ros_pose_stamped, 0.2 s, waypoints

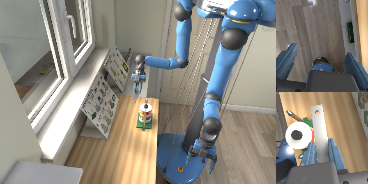R 393 -162 226, 28 45 -85, 80 -59 -5, 25. L 352 491 240, 22 22 -95, 65 -76 -3, 94. Base. Camera 855 846 1076, -33 -72 -61, -92 39 4
right_pose: {position: {x: 0.3930, y: -0.1620, z: 0.2264}, orientation: {x: -0.862, y: -0.428, z: -0.232, w: 0.144}}
right_gripper: {position: 0.0249}
left_pose: {position: {x: 0.3515, y: 0.4907, z: 0.2400}, orientation: {x: -0.928, y: -0.337, z: -0.143, w: 0.069}}
left_gripper: {position: 0.0940}
base: {forward: 0.0000, left: 0.0000, turn_left: 0.000}

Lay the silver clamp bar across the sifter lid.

right_pose: {position: {x: 0.3935, y: -0.1350, z: 0.2217}, orientation: {x: -0.821, y: -0.480, z: -0.265, w: 0.158}}
right_gripper: {position: 0.0004}
left_pose: {position: {x: 0.3515, y: 0.4905, z: 0.2401}, orientation: {x: -0.928, y: -0.337, z: -0.143, w: 0.069}}
base: {forward: -0.0001, left: -0.0001, turn_left: 0.000}
